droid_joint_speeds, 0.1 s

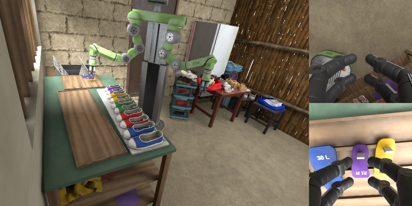R joints 56 -25 59 75 137 127 32, 303 -514 841, 10 -9 -99, 68 73 0, 22, tips 19 -19 147, 18 19 147, -18 20 147, -18 -20 147. L joints 72 -22 78 61 110 159 -126, 200 564 930, 0 0 -100, 96 27 0, 12, tips 18 15 147, 18 -14 147, -18 -14 147, -18 14 147. Torso joints 710. Base. Camera 1630 598 1420, -86 -27 -44, -36 92 13

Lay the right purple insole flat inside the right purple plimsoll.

[-0.01, 0.06, -0.14, -0.03, 0.10, -0.17, 0.11, 0.88, 0.000, 0.030, 0.000, 0.000, -0.027, 0.000, 0.000, -0.035, 0.002, 0.000, 0.034, 0.002, 0.00, 0.00, 0.00, 0.00, 0.00, 0.00, 0.00, 0.90, 0.000, 0.000, 0.000, 0.000, 0.000, 0.000, 0.000, 0.000, 0.000, 0.000, 0.000, 0.000, 0.000, 0.000, 0.000, 0.00]
